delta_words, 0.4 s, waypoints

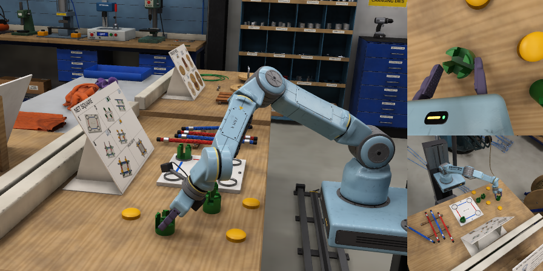R -63 575 1084, -57 81 15, 25 0 97, 64. Camera 616, 1 31 95, 100 -4 0

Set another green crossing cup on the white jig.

R left 7 down 14 away 1 tipaway 0 open 1
